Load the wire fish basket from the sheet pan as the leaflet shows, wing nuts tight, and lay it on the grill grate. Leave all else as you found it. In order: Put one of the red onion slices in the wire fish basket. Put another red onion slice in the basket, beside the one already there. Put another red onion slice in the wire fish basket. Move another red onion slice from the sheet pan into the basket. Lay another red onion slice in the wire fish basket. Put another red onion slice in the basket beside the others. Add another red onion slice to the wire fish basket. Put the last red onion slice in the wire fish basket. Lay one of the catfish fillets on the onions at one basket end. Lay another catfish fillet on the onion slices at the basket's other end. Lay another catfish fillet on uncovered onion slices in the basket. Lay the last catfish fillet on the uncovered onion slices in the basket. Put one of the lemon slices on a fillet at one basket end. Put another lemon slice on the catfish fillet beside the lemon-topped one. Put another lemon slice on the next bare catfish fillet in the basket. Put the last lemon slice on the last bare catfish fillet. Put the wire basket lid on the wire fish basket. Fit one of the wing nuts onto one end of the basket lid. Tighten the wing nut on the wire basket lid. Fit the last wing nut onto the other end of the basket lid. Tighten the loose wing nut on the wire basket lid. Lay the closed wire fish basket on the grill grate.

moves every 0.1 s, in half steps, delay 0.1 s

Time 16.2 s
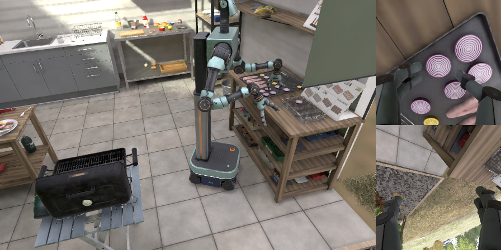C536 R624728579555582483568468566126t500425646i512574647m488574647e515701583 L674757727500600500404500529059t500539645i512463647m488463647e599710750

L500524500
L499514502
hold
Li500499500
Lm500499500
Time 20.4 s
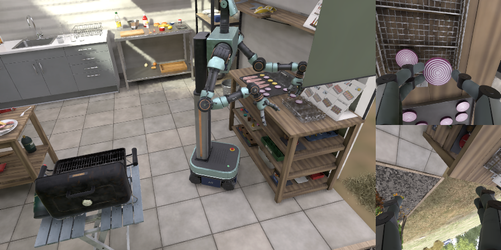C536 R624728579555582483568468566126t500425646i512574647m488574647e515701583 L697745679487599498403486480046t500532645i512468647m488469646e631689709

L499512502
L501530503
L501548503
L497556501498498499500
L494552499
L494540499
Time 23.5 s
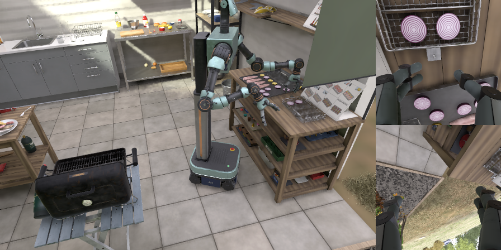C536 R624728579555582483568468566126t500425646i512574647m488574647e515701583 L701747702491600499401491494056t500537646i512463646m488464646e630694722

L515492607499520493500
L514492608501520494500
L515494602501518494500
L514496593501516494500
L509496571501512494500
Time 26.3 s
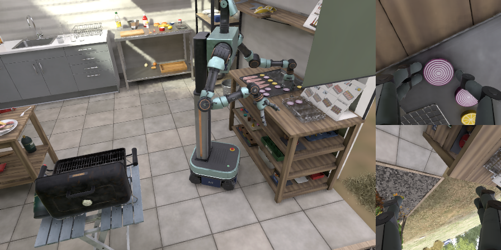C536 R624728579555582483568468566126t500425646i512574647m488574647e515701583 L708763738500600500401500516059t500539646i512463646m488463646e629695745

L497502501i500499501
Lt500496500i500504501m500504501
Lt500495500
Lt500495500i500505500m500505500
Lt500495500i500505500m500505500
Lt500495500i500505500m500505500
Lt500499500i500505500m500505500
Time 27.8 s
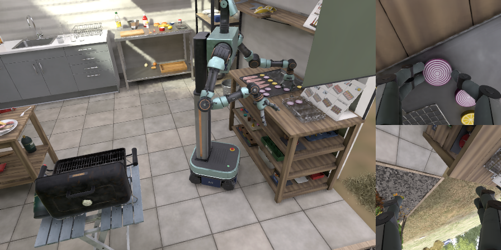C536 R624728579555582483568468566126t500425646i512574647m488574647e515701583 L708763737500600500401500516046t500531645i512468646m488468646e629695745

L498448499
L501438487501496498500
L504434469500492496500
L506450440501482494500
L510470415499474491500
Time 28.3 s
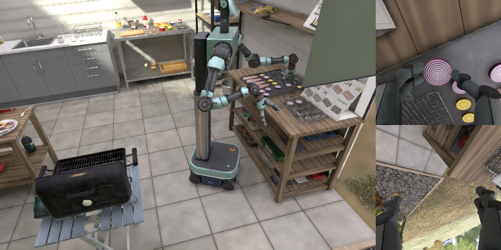C536 R624728579555582483568468566126t500425646i512574647m488574647e515701583 L708750735502600500401501514046t500531645i512468647m488468647e628696745

L514486397500470489500
L515490400500470489500
L512492405500472489500
L509490417500476489500
L506492440499482491500
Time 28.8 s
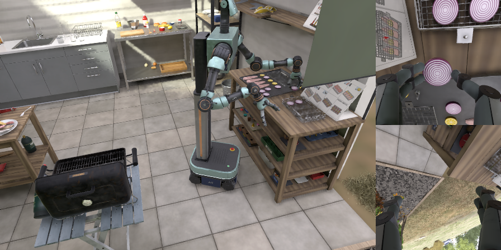C536 R624728579555582483568468566126t500425646i512574647m488574647e515701583 L712746709511599502401511487046t500531645i512468647m488468647e629696729

L504494460500488496500
L502498481499494497500
L501498494
hold
hold
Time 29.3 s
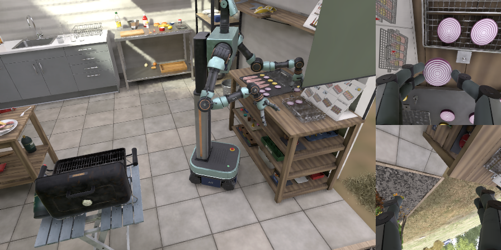C536 R624728579555582483568468566126t500425646i512574647m488574647e515701583 L714745701514599503403514479046t500531645i512468647m488468647e629695721

B500499500
B503492500
B509479500
B515464500
B520452500
B522446499
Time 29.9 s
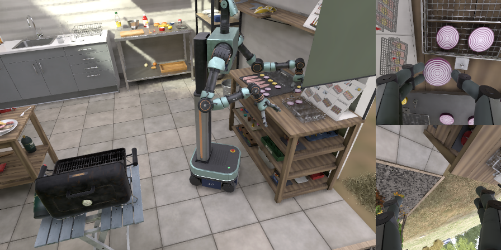C536 R624727573555582482568468566126t500425646i512574647m488574647e516701575 L714745695514599502403514479046t500531645i512468647m488468647e630695714

B522447499
B520451499
B516463500
B510478500
hold
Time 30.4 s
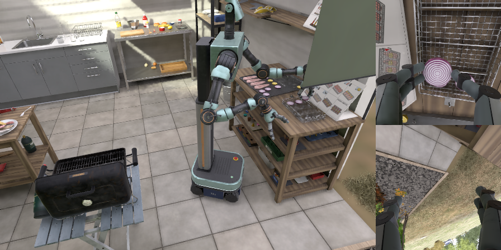C536 R627728543555582484568467565126t500425646i512574647m488574647e518701548 L717745665514599503403514480046t500531645i512468647m488468647e632695686

hold
hold
hold
hold
hold
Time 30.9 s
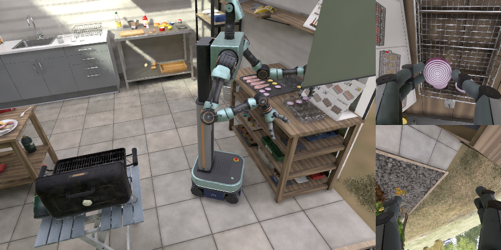C536 R627727543555582483568468565126t500425646i512574647m488574647e518701546 L717745665514599502403514480046t500531645i512468647m488468647e633695685

hold
hold
hold
hold
L496512500
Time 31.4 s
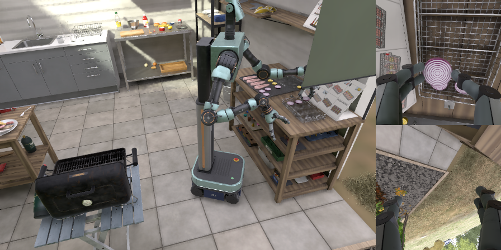C536 R627728542555582483568468565126t500425646i512574647m488574647e518701546 L717745664514599503403514480046t500531645i512468647m488468647e633695684

L494530499
L495548502
L500556504
L503552503
L504540502
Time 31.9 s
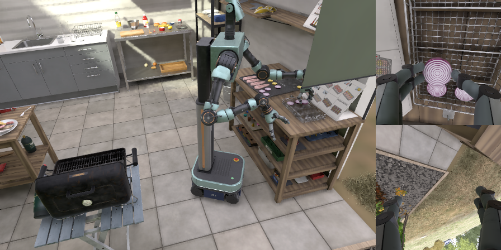C536 R627728542555582483568468565126t500425646i512574647m488574647e518701546 L717754664514599503403514480046t500531645i512468647m488468647e632695684

L502528501
L499524502
L499512502
hold
hold
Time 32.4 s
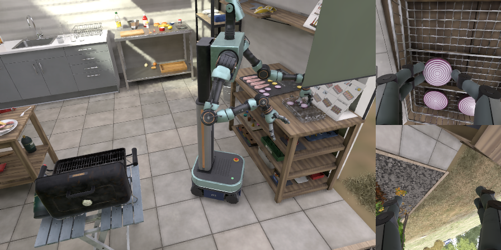C536 R627728542555582483568468565126t500425646i512574647m488574647e518701546 L718762664514599503403514480046t500531645i512468647m488468647e633694684

hold
hold
hold
L501500503
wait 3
Lt500495499i500504499m500504499
Lt500499500i500501500m500501500
Lt500502500i500498500m500498500
Lt500503500i500497500m500497500
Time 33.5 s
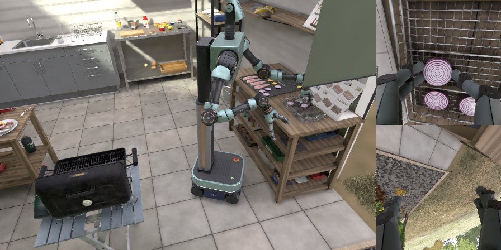C536 R627728542555582483568468565126t500425646i512574647m488574647e518701546 L718762664514599503403514480047t500532645i512468647m488468647e634694684

L497500503t500504500i500497500m500497500
hold
Lt500504500m500498500
Lm500499500
L497492501
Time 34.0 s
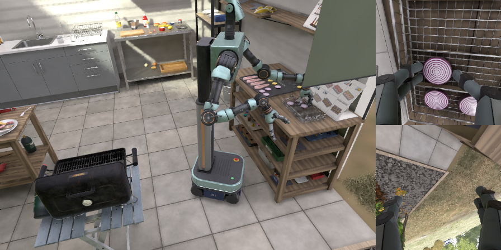C536 R627728542555582483568468565126t500425646i512574647m488574647e518701546 L718762665514599503403514480053t500534645i512464647m488464647e634694684

L496476500t500503501
L493452501
L489432504
L473432523501504503500t500499500
L448454550500512504500t500499500
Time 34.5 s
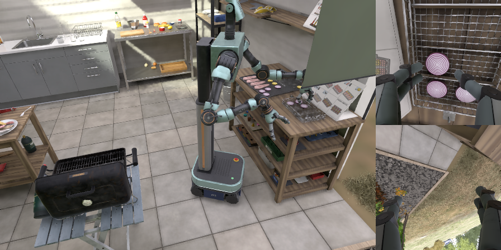C536 R627728542555582483568468565126t500425646i512574647m488574647e518701546 L717754665514599502403514480057t500538646i512464647m488464647e632696685

L428478571500518504500
L420490579499520506500
L420494581501520507500
L420496579501520507500
L421498577501518507500
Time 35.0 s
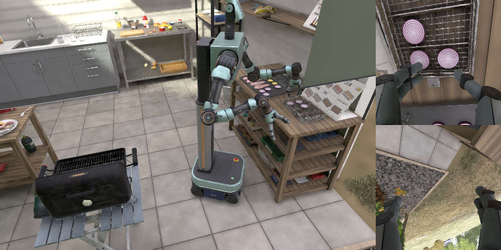C536 R627728542555582483568468565126t500425646i512574647m488574647e518701546 L700747681511599501401511494056t500537646i512464647m488464647e619705701

L419496578499518506500
L420496579499520506500
L420494581499520506500
L420494579501518507500
L420496579501518507500
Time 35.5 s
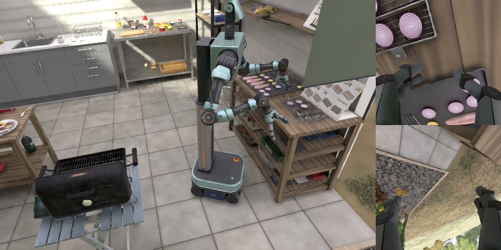C536 R627728542555582483568468565126t500425646i512574647m488574647e518701546 L680746700506600500401506511056t500537646i512464647m488464647e604705729

L425496574499518506500
L429494570499518506500
L441494555499514506500
L454496541500510504500
L473498523498506504500
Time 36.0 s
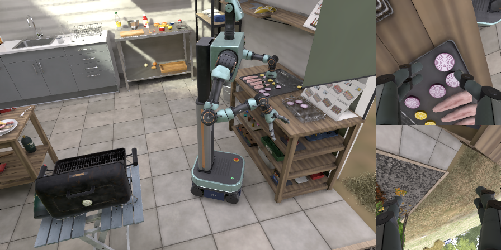C536 R627728542555582483568468565126t500425646i512574647m488574647e519701546 L660745719501600501404501527056t500537646i512464647m488464647e595680762

L487498510
hold
hold
L498514499t500502500i500498500m500498500
L498532499
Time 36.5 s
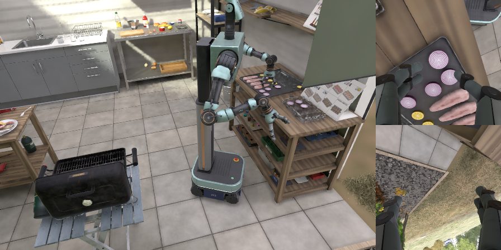C536 R627728542555582483568468565126t500425646i512574647m488574647e519701546 L658745721500600500404500529056t500537646i512464647m488464647e596669768

L499552497501500498500
L499560497
L497558497
L498542499
L498532499
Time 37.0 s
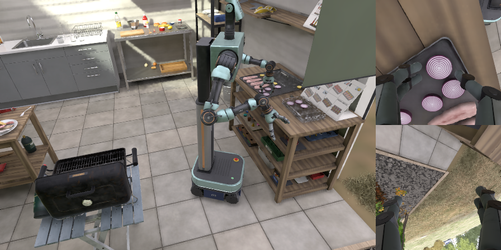C536 R627728542555582483568468565126t500425646i512574647m488574647e519701546 L658757721500600500404500529059t500539646i512463647m488462647e589686758

L498524499
L498514499
hold
Li500499500
hold
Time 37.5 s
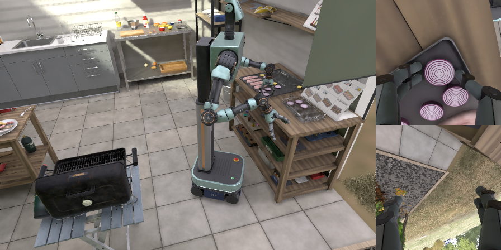C536 R627728542555582483568468565126t500425646i512574647m488574647e519701546 L658763721501600500404500529059t500539646i512463646m488462646e587691754

Lt500496500i500504500m500504500
Lt500495500i500505500m500505500
hold
Lt500495500i500505500m500505500
Lt500495500i500505500m500505500
Lt500499500m500505500
Lt500497499i500501500m500501500
Lt500492498i500504499m500504499
Lt500488498i500507499m500507499
Lt500488498
L497498501t500488498i500509499m500509499
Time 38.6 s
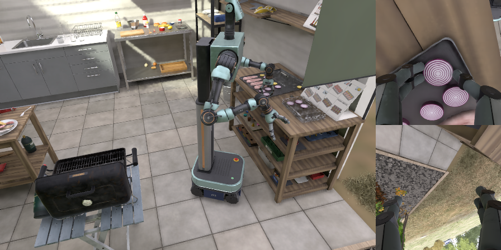C536 R627728542555582483568468565126t500425646i512574647m488574647e519701546 L658763721501600500404500529048t500533645i512468646m488468646e587691754

L497488501
L497474501i500510498m500510498
L497452501
L502436494
L520434469499494502500
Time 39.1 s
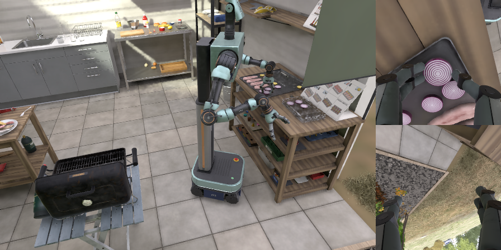C536 R627728542555582483568468565126t500425646i512574647m488574647e519701546 L658757721500600500404500529046t500532645i512469646m488469646e589687758

L540442441498486504500
L556464420499480506500
L562482411501478507500
L564492406501478507500
L568494403499478506500
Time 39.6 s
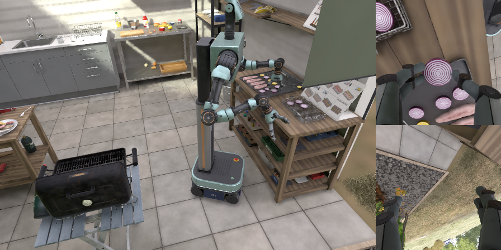C536 R627728542555582483568468565126t500425646i512574647m488574647e519701546 L670747704496600500401496515046t500532645i512469646m488469646e599700740

L565494404500478504500
L567494400502476505500
L565492404502476505500
L569492401500478504500
L566492407500478504500
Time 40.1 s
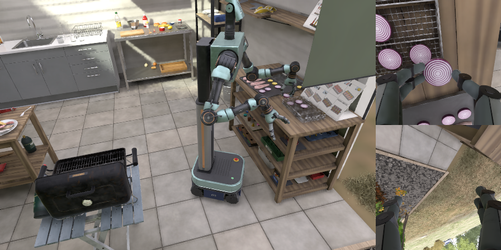C536 R627728542555582483568468565126t500425646i512574647m488574647e518701546 L688745679490600499401490495046t500532645i512469646m488469646e617706704

L564494412500478504500
L548494434500482504500
L532496455499488502500
L517496477
hold
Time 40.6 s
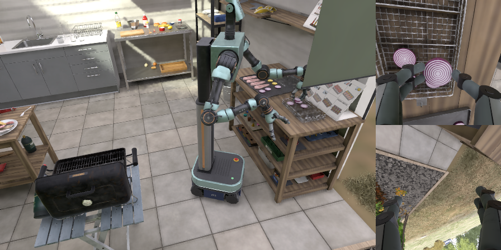C536 R627728542555582483568468565126t500425646i512574647m488574647e518701546 L700745662486599497403486481046t500532645i512469646m488469646e632696685

hold
hold
L502514501
L504532500
L500548500
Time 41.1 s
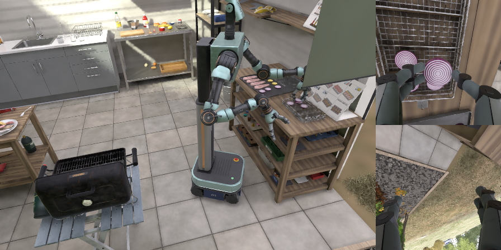C536 R627728542555582483568468565126t500425646i512574647m488574647e518701546 L701746661487599497403486480046t500532645i512469646m488469646e633695684

L496558498
L494554499
L494542499
L493530501
L496522500
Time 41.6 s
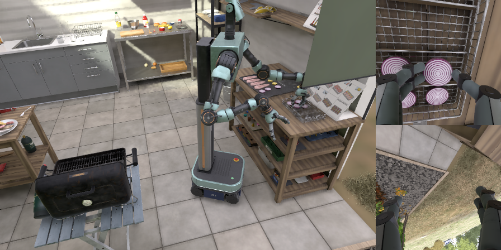C536 R627728542555582483568468565126t500425646i512574647m488574647e518701546 L701759660486599497403486480046t500532645i512469646m488469646e632695684

L497512501
hold
L497498501
hold
Lt500491498i500506499m500506499
Lt500497500i500502500m500502500
Lt500501500i500499500m500499500
Lt500502500i500498500m500498500
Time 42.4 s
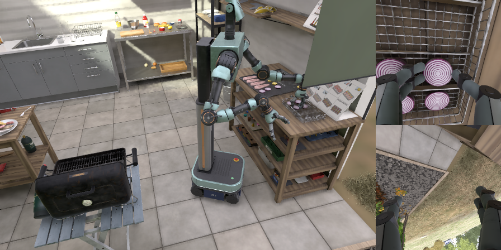C536 R627728542555582483568468565126t500425646i512574647m488574647e518701546 L701762660487599497403486480047t500533646i512469646m488468646e632695684

Lt500503500i500497500m500497500
Li500497500m500497500
Lt500502500i500497500m500497500
Li500497500m500497500
L499496502m500497500
L501484503i500498500
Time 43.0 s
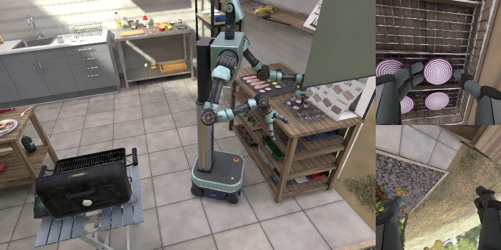C536 R627728542555582483568468565126t500425646i512574647m488574647e518701546 L701762660487599497403486480054t500537646i512465646m488465646e632695684

L503466503i500499500m500499500
L501440507
L497428518m500501500
L491444551501510498500
L488468588499522497500
